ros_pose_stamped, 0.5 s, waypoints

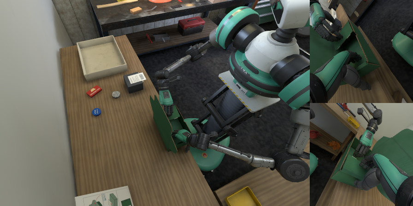R 408 -108 80, 10 18 -98, 15 97 19, 51, tips 15 14 124, 22 81 126, 4 79 125, -12 80 121, -28 82 109. L 404 88 23, 15 11 -98, -3 99 11, 90, tips 15 5 124, 21 -99 125, 4 -99 125, -13 -100 121, -28 -100 105. Base. Camera 686 294 867, -24 -51 -83, -92 40 3
right_pose: {position: {x: 0.4078, y: -0.1078, z: 0.0805}, orientation: {x: 0.077, y: 0.992, z: 0.095, w: 0.042}}
right_gripper: {position: 0.0510}
right_thumb: {thumb_x: 0.0150, thumb_y: 0.0138, thumb_z: 0.1244}
right_index: {index_x: 0.0220, index_y: 0.0807, index_z: 0.1258}
right_middle: {middle_x: 0.0036, middle_y: 0.0789, middle_z: 0.1251}
right_ring: {ring_x: -0.0121, ring_y: 0.0798, ring_z: 0.1214}
right_little: {little_x: -0.0275, little_y: 0.0819, little_z: 0.1091}
left_pose: {position: {x: 0.4036, y: 0.0879, z: 0.0228}, orientation: {x: -0.013, y: 0.996, z: 0.055, w: 0.075}}
left_gripper: {position: 0.0896}
left_thumb: {thumb_x: 0.0149, thumb_y: 0.0054, thumb_z: 0.1243}
left_index: {index_x: 0.0212, index_y: -0.0992, index_z: 0.1255}
left_middle: {middle_x: 0.0037, middle_y: -0.0990, middle_z: 0.1255}
left_ring: {ring_x: -0.0126, ring_y: -0.1002, ring_z: 0.1214}
left_little: {little_x: -0.0278, little_y: -0.0997, little_z: 0.1048}
base: {forward: 0.0000, left: 0.0000, turn_left: 0.000}

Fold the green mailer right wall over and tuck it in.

right_pose: {position: {x: 0.4091, y: -0.1202, z: 0.0493}, orientation: {x: 0.030, y: 0.993, z: -0.007, w: 0.112}}
right_gripper: {position: 0.0505}
right_thumb: {thumb_x: 0.0149, thumb_y: 0.0139, thumb_z: 0.1244}
right_index: {index_x: 0.0205, index_y: 0.0792, index_z: 0.1250}
right_middle: {middle_x: 0.0046, middle_y: 0.0794, middle_z: 0.1251}
right_ring: {ring_x: -0.0120, ring_y: 0.0799, ring_z: 0.1214}
right_little: {little_x: -0.0270, little_y: 0.0814, little_z: 0.1090}
left_pose: {position: {x: 0.4014, y: 0.1015, z: 0.0025}, orientation: {x: -0.008, y: 0.993, z: 0.096, w: 0.070}}
left_gripper: {position: 0.0744}
left_thumb: {thumb_x: 0.0149, thumb_y: 0.0059, thumb_z: 0.1244}
left_index: {index_x: 0.0231, index_y: -0.0691, index_z: 0.1265}
left_middle: {middle_x: 0.0036, middle_y: -0.0995, middle_z: 0.1257}
left_ring: {ring_x: -0.0126, ring_y: -0.1000, ring_z: 0.1215}
left_little: {little_x: -0.0278, little_y: -0.0998, little_z: 0.1050}
base: {forward: 0.0000, left: -0.0001, turn_left: 0.000}
